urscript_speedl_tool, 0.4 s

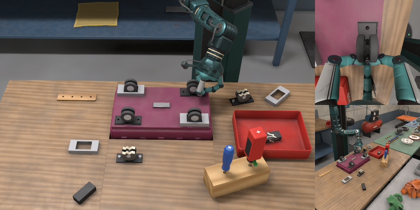R 164 1037 1078, -11 99 0, 52 6 85, 9, tips 0 -14 136, 12 7 136, -9 5 135. Base. Camera 1096, -1 72 70, 100 1 0

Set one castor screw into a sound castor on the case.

speedl(in_tool([0.002, 0.000, 0.004, -0.05, -0.08, 0.00]), a=5)
rq_move(243)
set_thumb([0.000, 0.000, 0.000])
set_index([0.001, -0.001, 0.003])
set_middle([0.000, 0.000, 0.000])
set_base([0.000, 0.000, 0.000])
